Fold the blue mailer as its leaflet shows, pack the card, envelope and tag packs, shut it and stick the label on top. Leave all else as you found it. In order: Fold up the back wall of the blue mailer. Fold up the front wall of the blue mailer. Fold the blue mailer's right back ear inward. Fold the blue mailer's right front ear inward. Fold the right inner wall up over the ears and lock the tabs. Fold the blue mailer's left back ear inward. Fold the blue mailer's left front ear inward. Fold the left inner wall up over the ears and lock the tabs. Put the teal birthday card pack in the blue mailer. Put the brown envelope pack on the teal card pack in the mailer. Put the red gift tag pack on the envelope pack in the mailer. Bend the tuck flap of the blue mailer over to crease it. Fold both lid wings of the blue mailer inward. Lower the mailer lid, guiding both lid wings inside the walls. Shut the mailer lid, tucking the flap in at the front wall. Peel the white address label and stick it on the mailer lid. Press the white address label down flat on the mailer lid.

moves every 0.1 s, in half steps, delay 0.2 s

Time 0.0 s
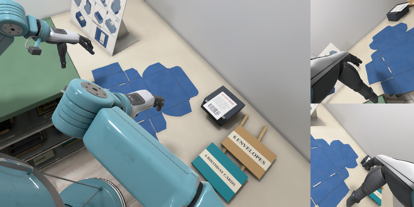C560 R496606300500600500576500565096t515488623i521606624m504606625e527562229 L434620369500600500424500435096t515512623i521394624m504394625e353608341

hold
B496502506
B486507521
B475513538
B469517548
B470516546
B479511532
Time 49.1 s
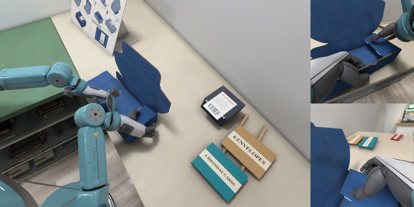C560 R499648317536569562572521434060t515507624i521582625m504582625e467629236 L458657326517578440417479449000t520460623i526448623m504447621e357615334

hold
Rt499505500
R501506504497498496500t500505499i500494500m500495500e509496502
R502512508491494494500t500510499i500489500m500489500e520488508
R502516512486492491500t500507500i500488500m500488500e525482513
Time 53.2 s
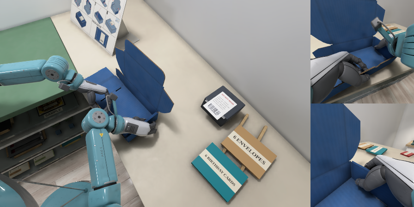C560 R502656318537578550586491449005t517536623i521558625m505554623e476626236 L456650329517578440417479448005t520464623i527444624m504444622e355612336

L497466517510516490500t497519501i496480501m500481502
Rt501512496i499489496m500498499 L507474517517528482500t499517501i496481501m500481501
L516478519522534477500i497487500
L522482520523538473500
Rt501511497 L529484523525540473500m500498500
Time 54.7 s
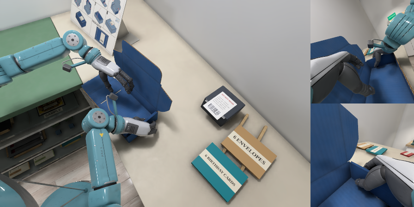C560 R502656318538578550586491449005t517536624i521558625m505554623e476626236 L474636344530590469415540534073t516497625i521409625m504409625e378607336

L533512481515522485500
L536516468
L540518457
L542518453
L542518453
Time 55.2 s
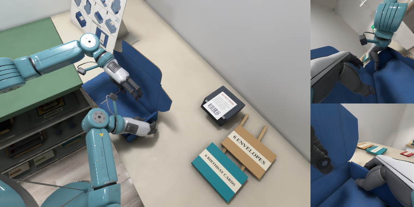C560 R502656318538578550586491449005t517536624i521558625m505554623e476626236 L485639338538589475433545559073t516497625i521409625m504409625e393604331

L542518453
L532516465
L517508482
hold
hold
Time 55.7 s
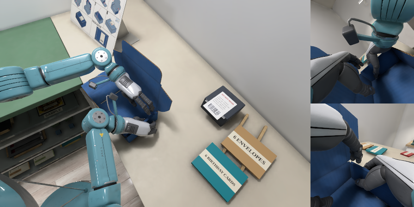C560 R502656318538578550586491449005t517536624i521558625m505554623e476626236 L495643327538589476433545559073t516497625i521409625m504409625e400605325

hold
L498512502
L499522504500498500500
L499526504
L497526505
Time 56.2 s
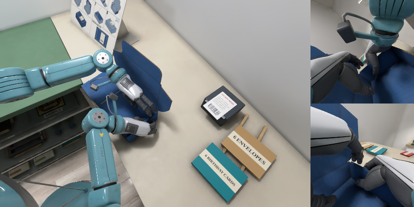C560 R502656318538578550586491449005t517536624i521558625m505554623e476626236 L495645327538589476433545559073t516497625i521409625m504409625e400605325

Rt502510497i499490497m500497499 L495526505
L495532505m500502500
L497530505i500503500
Lm500507501
Li500506501m500509501
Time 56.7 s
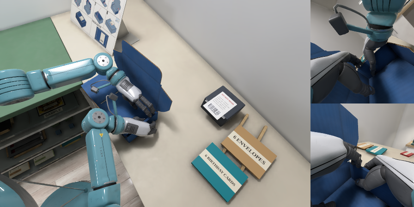C560 R502656318538578550586491449005t517536624i521558626m505554623e476625236 L495648328541588475434548558078t516497625i521405625m504403624e401606324

Li500507501m499510501
L500524500i500508501m499512501
Li500509501m499513501
Li500509501m500513501
Rt501512496i499489496m500496498 Li500509501m500514501
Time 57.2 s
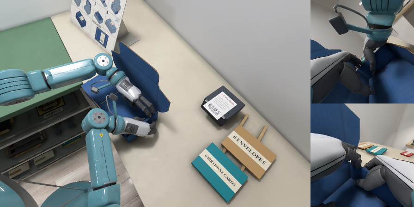C560 R502656318538578550586491449005t517536624i521557625m505554623e476626236 L495648328542587474434549557077t516497625i521406625m504404624e401606323

Li500509501
R502502502500500500500 L502502502500500500500i500509501m500514501
Lm500514501
Lm500512500
Lm500499500
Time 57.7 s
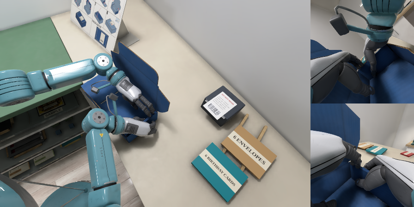C560 R502656318538578550586491449005t517535624i521557625m505553623e476626236 L495647328543586473435551557070t516497625i521412626m504412626e401606323

Li500504500m500492499
R500500500 L500500500500500500500i500503500m500491499
Lm500494500
Li500502500m500497500
Li500501500
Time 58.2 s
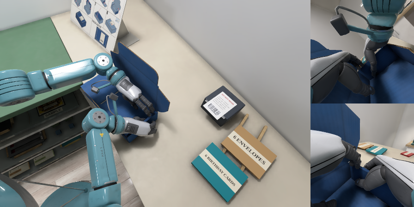C560 R502656318538578550586491449005t517535624i521557625m505553623e476626236 L495647328543586473435551557070t516497625i521413626m504410625e401606323

Rt502509498i500493498m500498499 Lt499503500i500497500m500497500
Rt500503500i500498500m500499500 Li501496500
Rt500499500i500501500m500501500 Li500496500
Ri500501500m500501500 Li500496500
Rt500498499i500502499m500502499
Rt500498500i500502500m500503500
Rt500494500i500507500m500508501
Rt499491500i500509500m500512502
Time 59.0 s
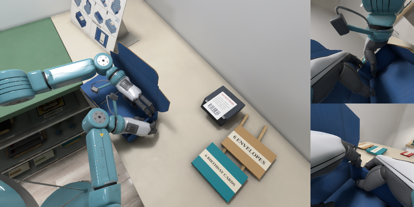C560 R502656318538578550586491449010t517532624i521559625m505555623e476626236 L495647328543586473435550557078t515500625i521407626m504407625e401606323

Rt499494500m500510502
Rm500506501
Rm500503501
hold
hold
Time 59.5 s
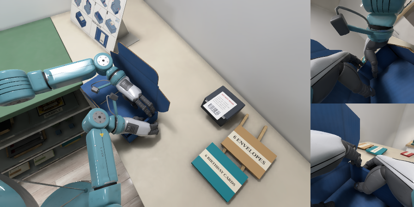C560 R502656318538578550586491449028t516525624i522568625m505567625e476626236 L495647328543586473435550557078t515500625i521407626m504407625e401606323

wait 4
R500500500498500502500
hold
hold
R498496498 L498500502
R493474495 L485498515
R491450494 L469494531502498502500
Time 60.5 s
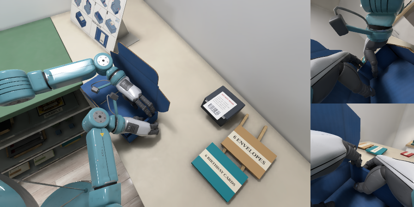C560 R502656318537579550586492449029t516525624i522568625m505568626e476625236 L495647328543586473435550557078t515500625i521407626m504407625e401606323

R491434496 L459488541503498505500
R491432498500498500500 L454480546503498505500
R493448497498490500500 L454476548503498505500
R491470498494480499500e525492493 L453478548501496506500
R487480496490474500500 L444488546494484501500
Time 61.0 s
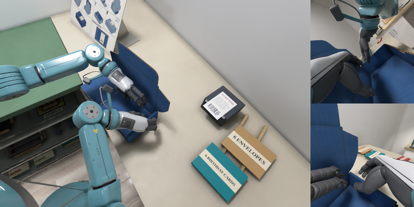C560 R500642317536579550587492451029t516525624i522568625m505568626e478624237 L486644338541588476433547557078t515500625i521407626m504407625e394607328

R485482497488470500500 L431498544485470499500
R479484496488466500500 L416500547480460500500e384542511
R475486497488464502500 L407494553476454503500
R473492497488462502500 L405492556473452507500
R473494495486462501500 L411490555472452512500
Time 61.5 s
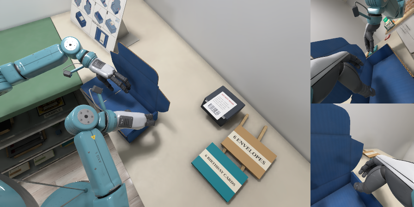C560 R495637316522584550596489476029t516525624i522568625m505568626e484623234 L468642350545586477421550534078t515500625i521407626m504407625e374613333

R469498496486462501500 L421488553471452516500
R469500496486462503500e522492485 L432488548469452518500
R467504496486462503500e522492485 L446488545469452518500
R465506497488462500500e518492488 L459492541469454518500
R465506497488462500500 L476500535467454519500
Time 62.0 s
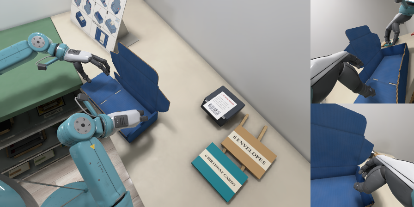C560 R485637314502590543598490516029t516525624i522568625m505568626e490622228 L445638365544586474411539478078t515500625i521407626m504407625e344612334

R465506497486462503500 L492506530465454517500
R465506497486462503500 L511512524462456514500
R465506499488462502500 L525518522462458512500
R467504498488464502500 L540526515459460510500
R471502498488468502500 L549530511460462506500
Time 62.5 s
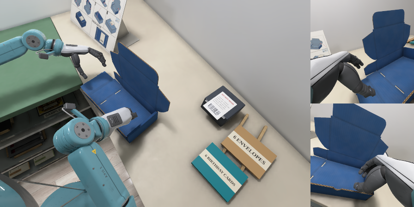C560 R476638313490594532588494547029t516525624i522568625m505568626e493620226 L444640372544583465422515439078t515500625i521407626m504407625e342609336

R475500499490472500500 L554534505462468504500
R480500500492476502500 L549532502468474502500
R488500500494486501500e509490504 L533520500482486500500
R496500499 L512508500494494499500
hold
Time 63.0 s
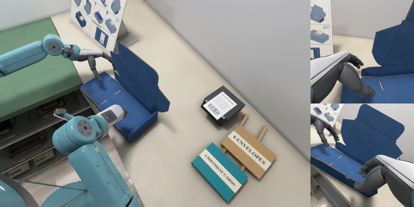C560 R469639312482596519573500568029t516525624i522568625m505568626e495618227 L456647373552571453443488419078t515500625i521407626m504407625e356612336

hold
R500514500t500503500i500497500m500497500
R498528500t500505500i500495500m500495500
R498536498m500494500
R498536498t499504500i500495500m500494500
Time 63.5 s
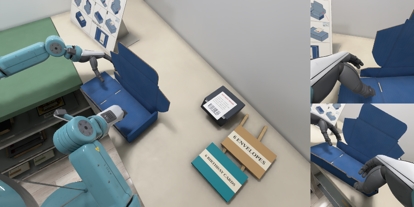C560 R469641312482597519573500569026t516526624i522567625m505567626e496618227 L457647373553570453444487418078t515500625i521407626m504407625e357612336

R498534500t499504500i500495500m500494500
R500534500t500504500i500495500m500494500
R500536500t500504500i500495500m500494500
R500534500t500504500i500495500m500494500
R500534500t500504500i500494500m500494500
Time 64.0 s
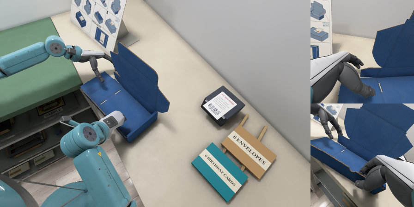C560 R468651312482597519573500569010t515533624i522559626m505557626e494622223 L457647373553571453444488418078t515500625i521407626m504407625e357612336

R500534500t500504500i500494500e500506490
R500528500t500505500i500495500
R502520500t500506498i499496498m500497498
R500520498t502519492i498489494m500494497 L500500500
R500524498t504531485i498483490m500491495
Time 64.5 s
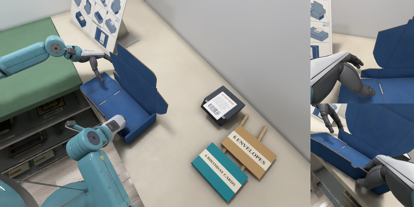C560 R468657312482597519573500569000t515536625i522552626m505551625e493623222 L457647373553571453444488418078t515500625i521407626m504407625e357612336

R499524496t504534483i499482490m500491496
Rt504533483i499482490m501490495
Rm501491496
Rt504532484
hold
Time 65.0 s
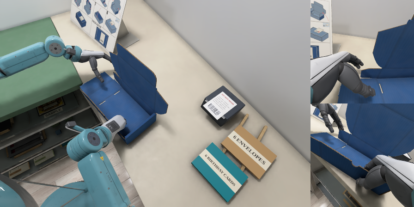C560 R468658312482596520573499569000t516538624i520549624m506549623e493623221 L457647373553571453444488418078t515500625i521407626m504407625e357612336

hold
hold
L503502504
hold
hold
hold
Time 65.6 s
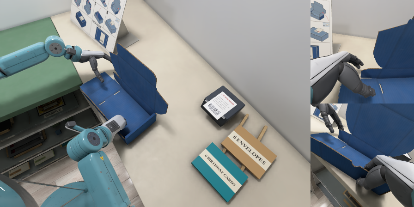C560 R468658313482596520572499569000t515538624i520549624m503549623e493623221 L457647373553571453444488418078t515500625i521407626m504407625e357612336

hold
Le511518485
Le521532473
L500502500e528536468
Le530532467
Le534530467
Le538526468
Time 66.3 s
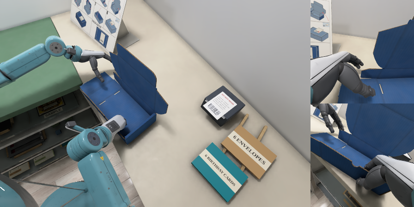C560 R468658313482596520572499569000t515538624i520549624m503549623e493623221 L457647373553570453444488418078t515500625i521407626m504407625e361618331

Le540522467
Le537516472
hold
hold
hold
